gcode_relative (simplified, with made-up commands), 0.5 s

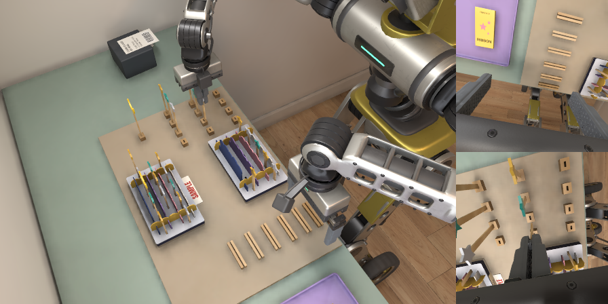R 415 -255 117, 0 0 -100, -100 0 0, 3. L 404 207 221, 0 0 -100, -2 -100 0, 110. Base. Camera 684 481 920, -24 -55 -80, -88 47 -6

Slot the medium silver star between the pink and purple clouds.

T1 G91 G1 X-28.9 Y98.0 Z36.5 A0.0 B0.0 C0.0 S0.2
